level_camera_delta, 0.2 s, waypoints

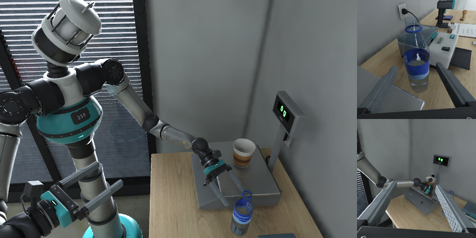R -182 463 409, 62 7 78, 78 5 -62, 80. L 200 746 556, 52 41 -75, -82 -1 -57, 80. Camera 891, 0 58 81, 100 0 0

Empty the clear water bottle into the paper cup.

R500500500 L518512472501499500500
